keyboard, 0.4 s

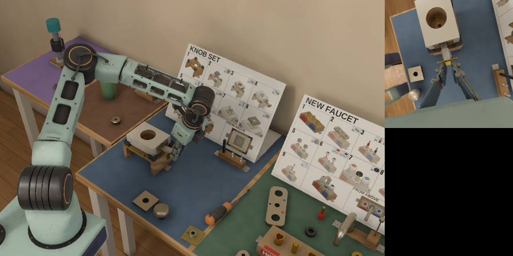R -40 1058 1069, -27 94 21, 62 1 78, 15. Base. Camera 1963, 1 66 75, 100 -1 0

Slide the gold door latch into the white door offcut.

> d8 s6 x15
